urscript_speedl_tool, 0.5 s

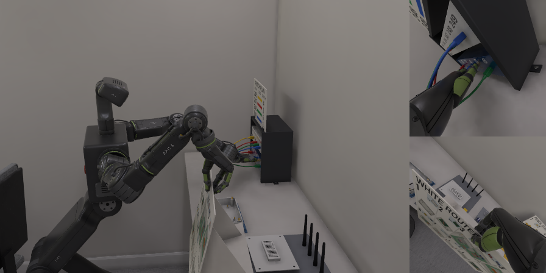R 13 530 1116, -27 96 -5, 94 27 20, 0, tips 16 36 124, 21 49 125, 3 46 123, -12 44 120, -28 48 109. L 192 861 2001, 14 96 25, -44 29 -85, 24, tips 56 -104 74, 17 -132 107, 4 -153 102, -18 -145 98, -40 -123 85. Base. Camera 905, -1 32 95, 100 2 0

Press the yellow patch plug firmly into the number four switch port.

speedl(in_tool([0.000, 0.002, 0.000, 0.00, 0.00, 0.00]), a=5) # right
rq_move(255) # right
set_thumb([0.000, 0.000, 0.000]) # right
set_index([0.000, 0.000, 0.000]) # right
set_middle([0.000, 0.000, 0.000]) # right
set_ring([0.000, 0.000, 0.000]) # right
set_little([0.000, 0.000, 0.000]) # right
speedl(in_tool([-0.006, 0.005, 0.004, 0.03, 0.01, -0.03]), a=5) # left
rq_move(183) # left
set_thumb([0.000, 0.000, 0.000]) # left
set_index([-0.003, 0.004, 0.006]) # left
set_middle([0.000, 0.000, 0.000]) # left
set_ring([0.000, 0.000, 0.000]) # left
set_little([0.000, 0.000, 0.000]) # left
set_base([0.000, 0.000, 0.000])
